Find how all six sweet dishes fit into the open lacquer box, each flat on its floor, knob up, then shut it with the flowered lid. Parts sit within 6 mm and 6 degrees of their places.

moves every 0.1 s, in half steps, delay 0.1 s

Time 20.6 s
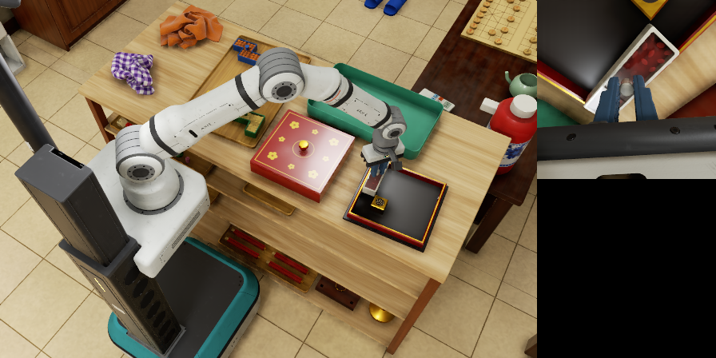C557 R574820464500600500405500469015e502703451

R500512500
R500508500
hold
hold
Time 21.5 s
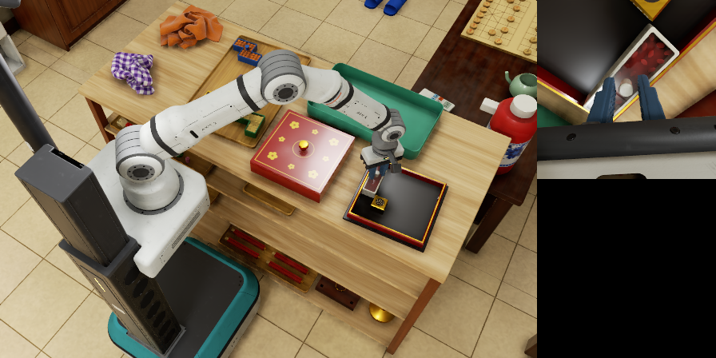C557 R574823464500600500405500469034e503705451

R500498500
R499490502
R496466507
R488450521
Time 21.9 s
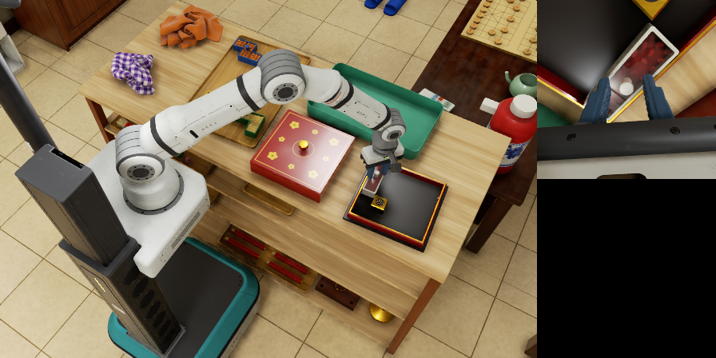C557 R574821464500600500405500469036e503704451

R468454553
R449474581
R443488596
R442494598
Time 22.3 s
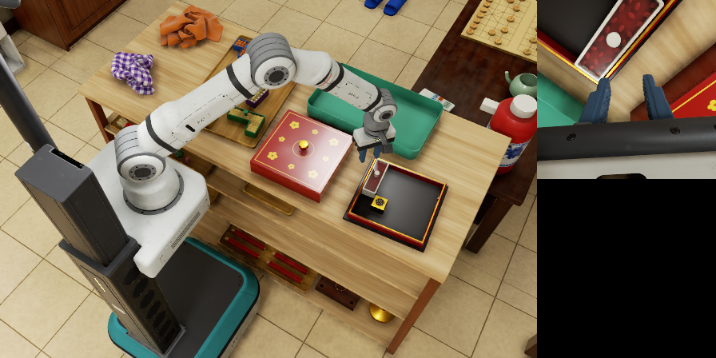C557 R567814476500600500405500469036e497697456

R441498597
R441500597
R441500597
R441500595
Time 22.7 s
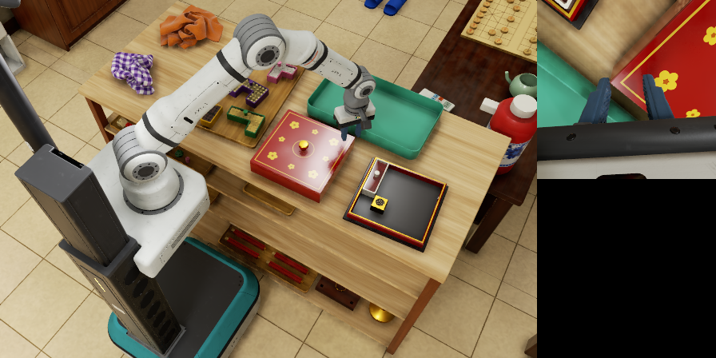C557 R555813496500600500405500469036e491693467

R441498595
R441500597500498500500
R441500597
R441500597
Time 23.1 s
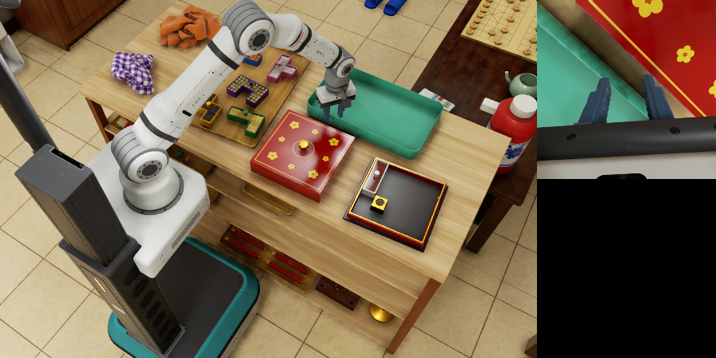C557 R543813516500600500405500469036e484692478

R441498595
R441498595
R443500596
R442500598
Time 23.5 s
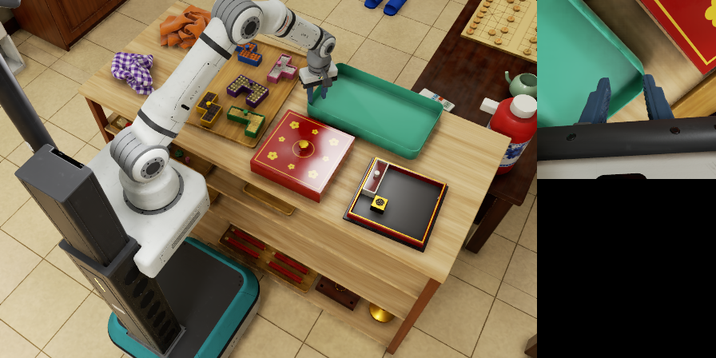C557 R529813539500600499405500469036e476694491

R441500597
R441498597
R441500595
R441500595
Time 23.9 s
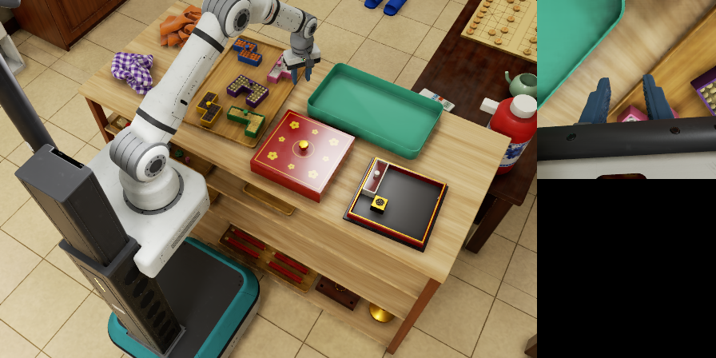C557 R519813556500600499405500469036e471697499

R441500595
R442500592502498501500
R449502581
R460506567
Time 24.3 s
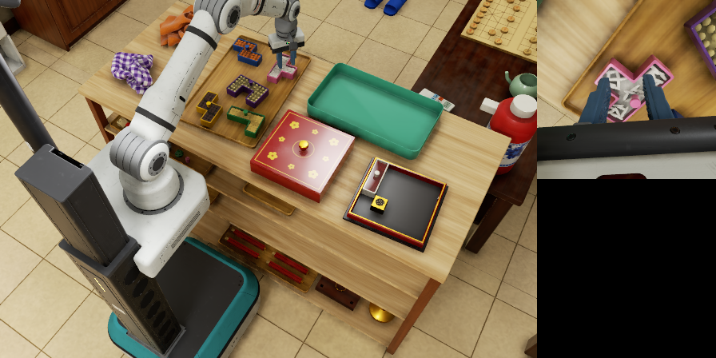C557 R507814576500600500405500468036e465704509

R472512546
R484512527
R495508511
hold
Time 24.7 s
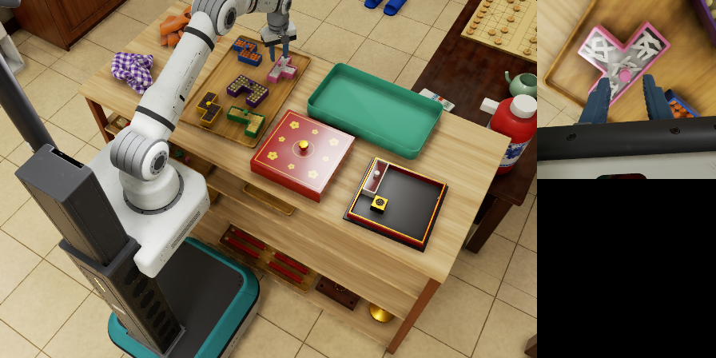C557 R502816584500600500405500468036e461710514

hold
hold
R501516496
R501534496500502500500
R501540496
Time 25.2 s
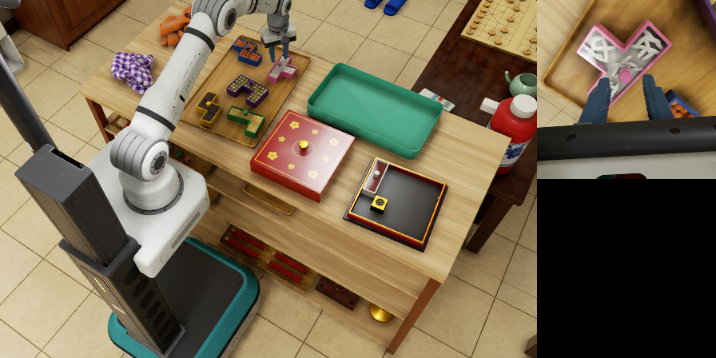C557 R502818584500600500405500468036e461711515

R502528499
R501514498
hold
R501500498
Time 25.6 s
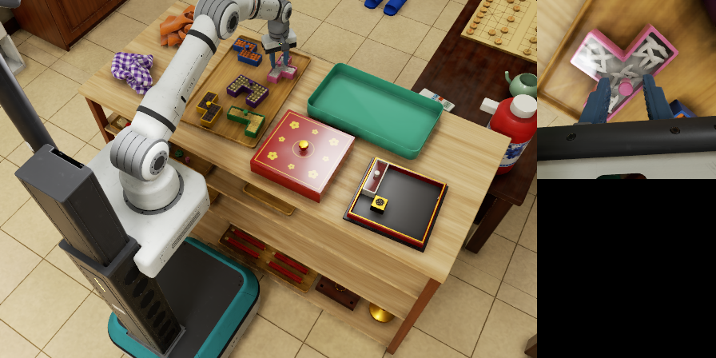C557 R503823584500600500405500469036e462714516

hold
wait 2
R500500500500500500464
hold
hold
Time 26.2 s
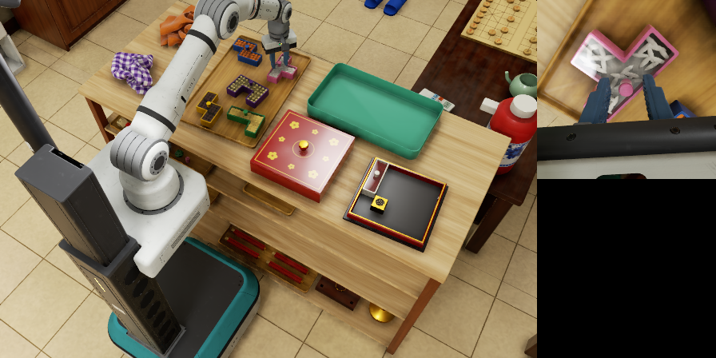C557 R503823584500600500405500469035e463714516

hold
hold
hold
hold
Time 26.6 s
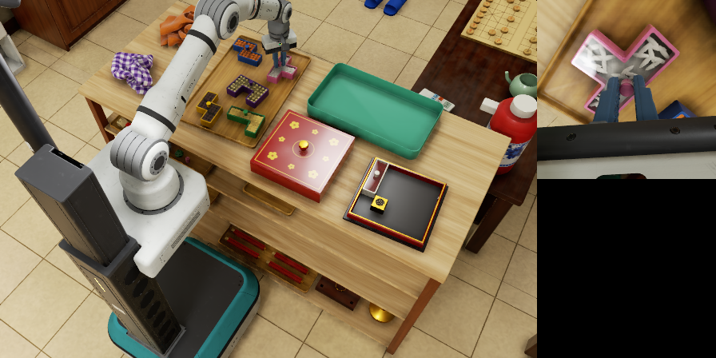C557 R503823584500600500405500469015e463714516

hold
R498482499
R498454499
R508426488500494500500
R524416467500484500500
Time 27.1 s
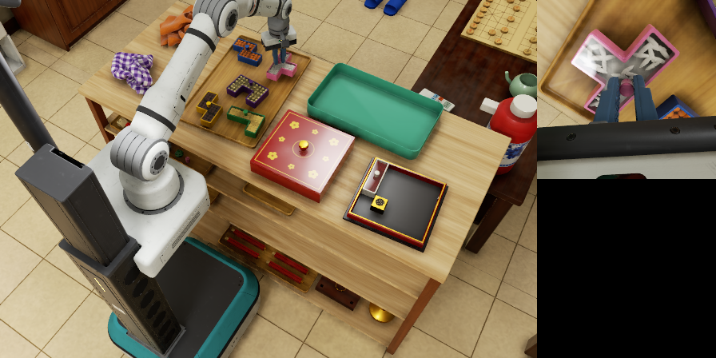C557 R503815583500600500406500467015e462709514

R542430441500472500500
R556456422500464500500
R562480410500456500500
R565492406498452499500
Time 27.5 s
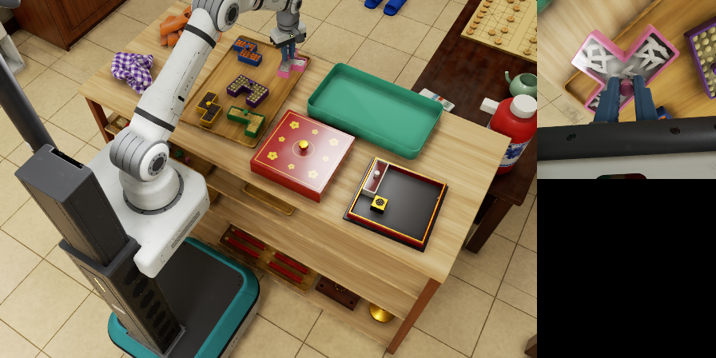C557 R512806571500600501414500449015e464700507

R567498407498448499500
R567500407498446499500
R567500407500444500500
R564498408500444500500
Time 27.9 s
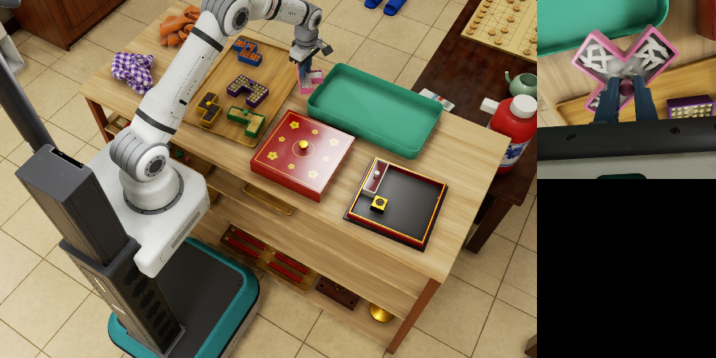C557 R527805549500600501443500418015e473694494

R562498410498442499500
R561498412498442499500
R562498414498442499500
R561500413498442499500
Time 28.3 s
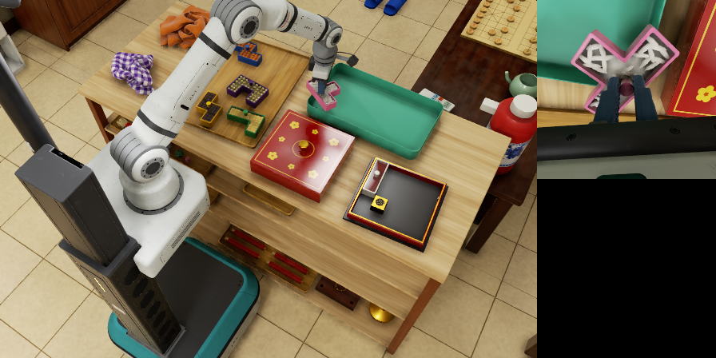C557 R538805533500600500475500403015e478692487

R558500415498440499500
R558500417500440500500
R559498417500442500500
R559498417500442500500
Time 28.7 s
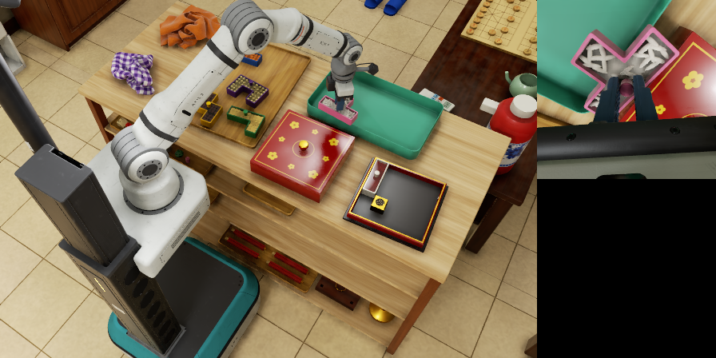C557 R551805514500600501522501402015e486692476

R558498417498442499500
R558498417498442499500
R558500417498442499500
R559500417500442500500
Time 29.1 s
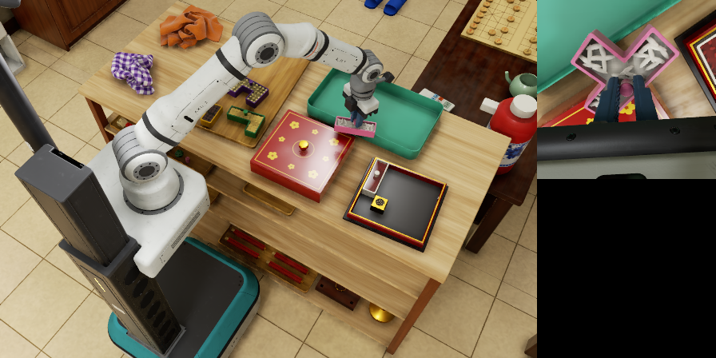C557 R563805497500600500560500420015e492695467

R560500415500442500500
R561498413500440500500
R561498412499440498500
R564498410499442498500
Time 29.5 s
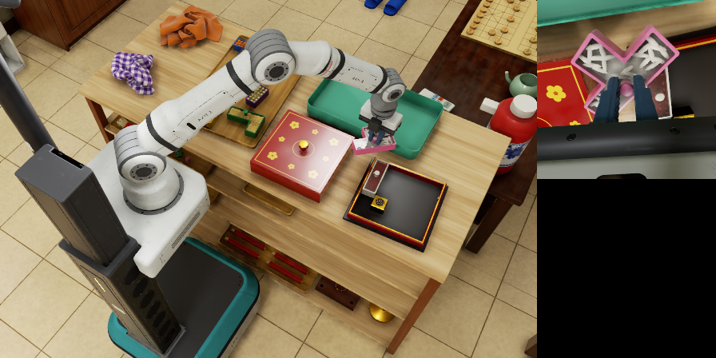C557 R574805481499600500585501447015e497698460

R564498408500444500500
R565500406500444500500
R565500406500446500500
R565498406498448499500
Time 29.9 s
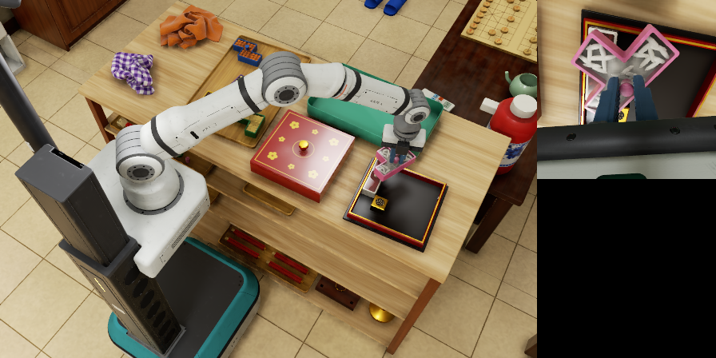C557 R587806462500600500599501484015e503705451

R567500407498450499500
R567504407501452498500
R558512415501460498500
R550524429500470500500
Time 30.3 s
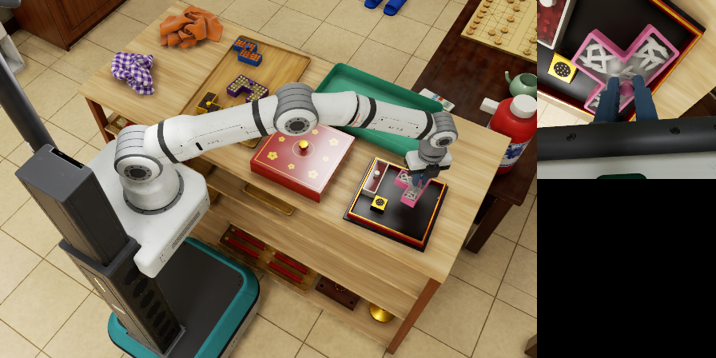C557 R602806441500600501598500522015e512724438

R532534453498482499500
R517538478498492499500
R506526495
R499512502
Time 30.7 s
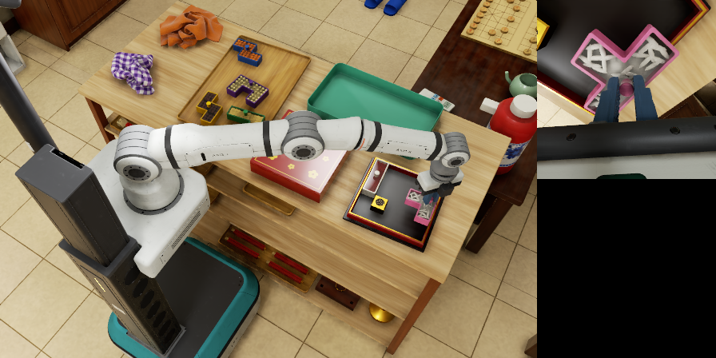C557 R606813435500600500595500530015e515738435

hold
hold
hold
R499502502
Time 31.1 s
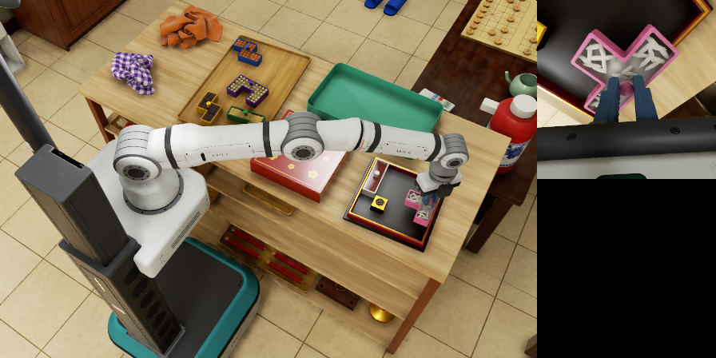C557 R606814435500600500595500530015e515738436

R501504504
R502506507502498501500
R501508504
R499510502
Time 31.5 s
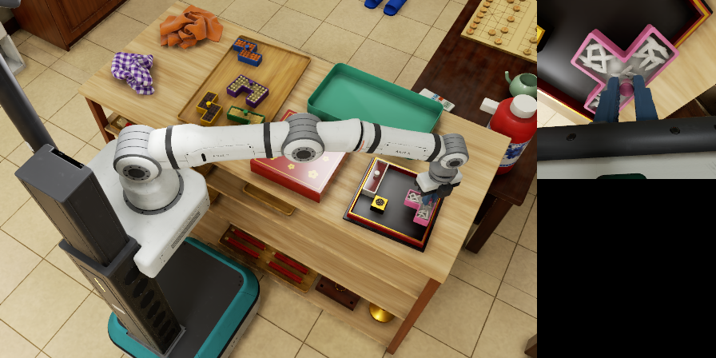C557 R607815436499600500595500531015e515740436

R500510500
R500512500
R500512500
R500510500
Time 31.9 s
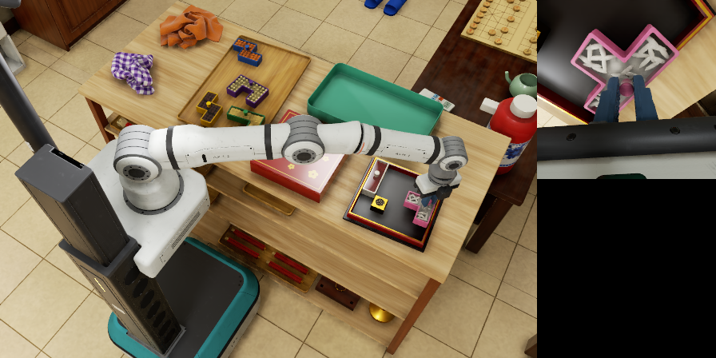C557 R607818436499600500595500531015e515741436

R500510500
R500512500
R500510500
R500510500
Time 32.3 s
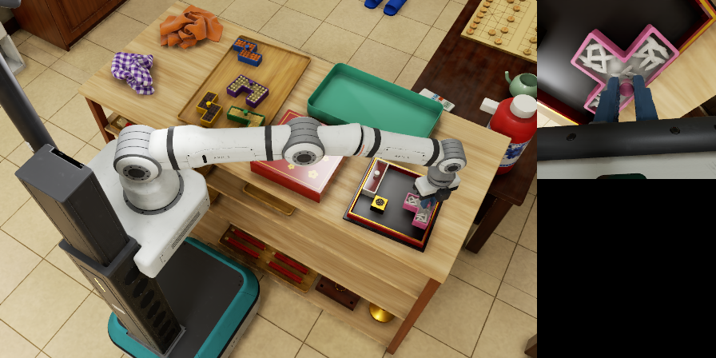C557 R607820436499600500595500531015e516743436

R500510500
R498512499
R498508499
hold
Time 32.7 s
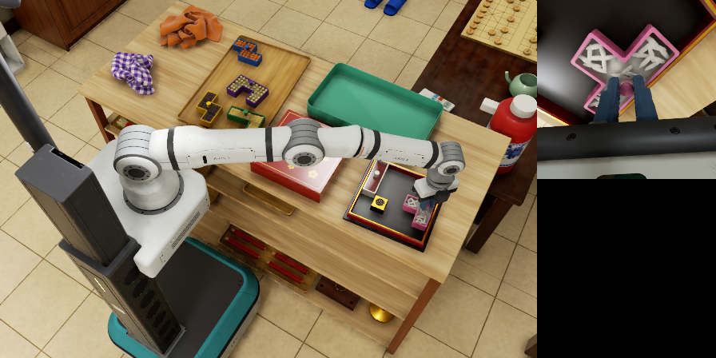C557 R606823436499600500595500531015e516744436

hold
R500500500498500499521
hold
hold
hold
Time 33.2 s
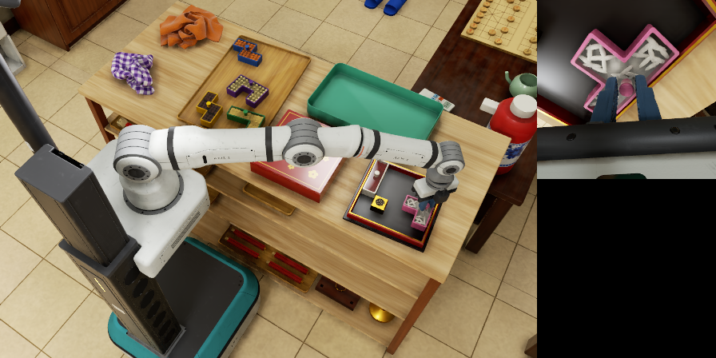C557 R606823436500600500595500531028e516744436

hold
hold
R499494502
R496470507
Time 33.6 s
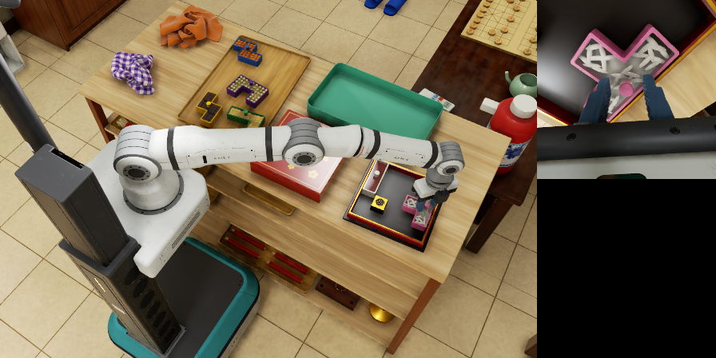C557 R606822436500600500595500531036e516744436

R486448519
R463450548
R439470574
R428486590
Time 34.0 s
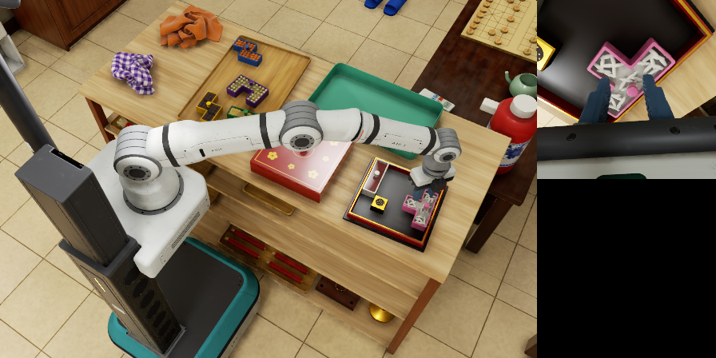C557 R600814445500600500595500531036e512724441

R428494591502500501500
R428500591
R428500591
R428500591500500500500
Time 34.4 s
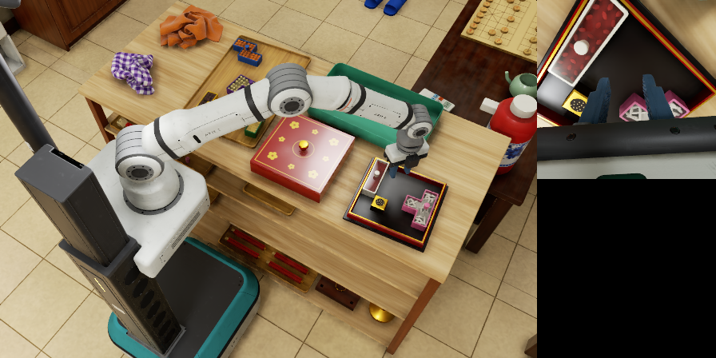C557 R587814461500600500595500531036e507711448

R428500591
R428500591
R428500591
R428500591
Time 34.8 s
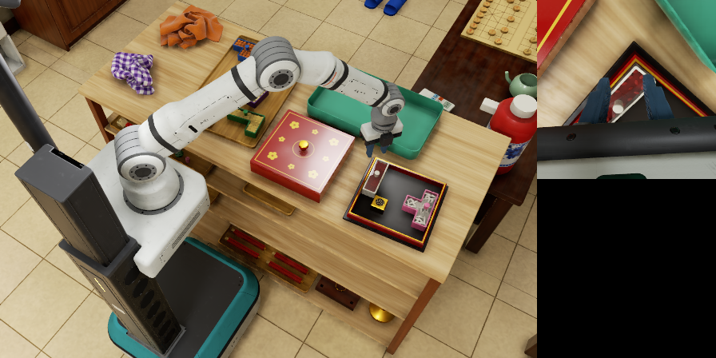C557 R570814483500600500595500531036e498700461

R428500591
R428500591
R428498591
R428500590
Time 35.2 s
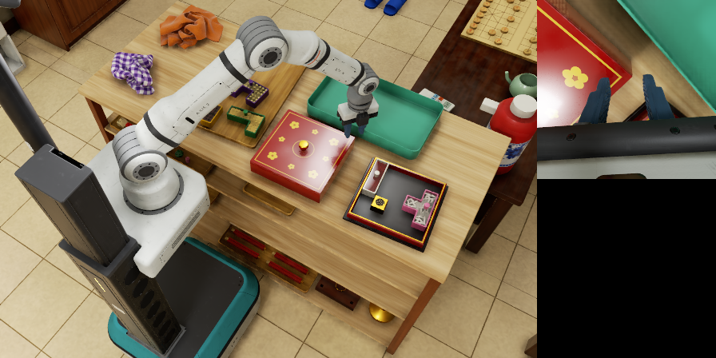C557 R557814499500600500595500531036e492696469

R428500590
R428500591
R428500591
R430498592
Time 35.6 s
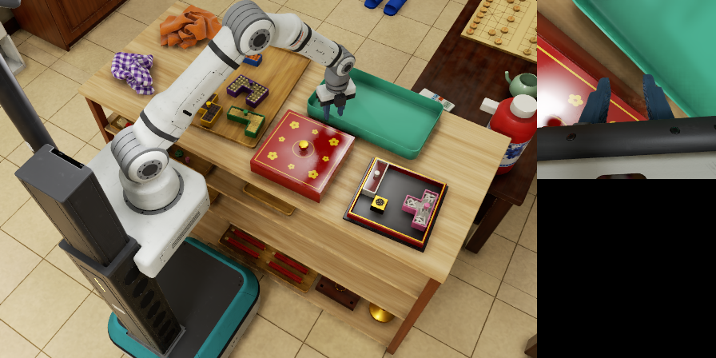C557 R541814520500600500595500531036e483693481

R428498590
R428500591
R428500591
R428500591
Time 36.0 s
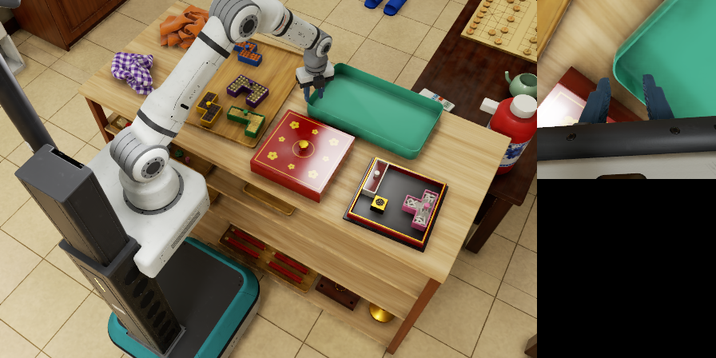C557 R528814537500600499595500531036e477693489

R428500590
R428500590
R428500591
R428500591
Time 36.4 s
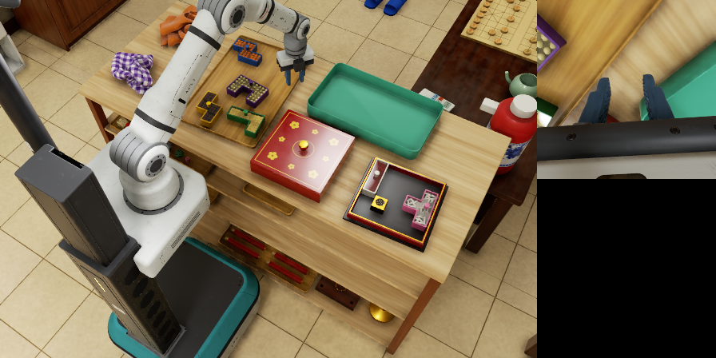C557 R513814556500600499595500531036e469695499

R428500591
R428500590
R428498591
R428498590
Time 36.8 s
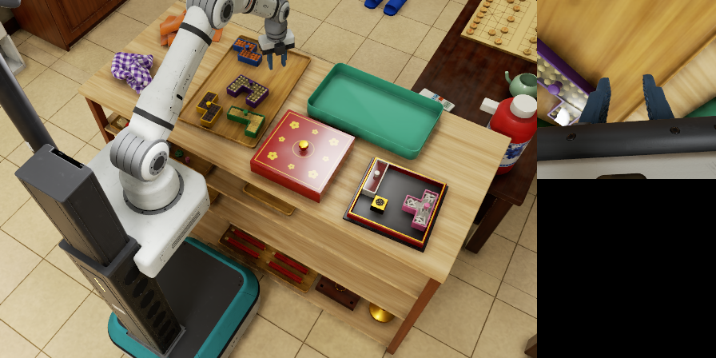C557 R497814577500600499595500531036e458701511

R428500591
R428500590
R429502588
R435502579
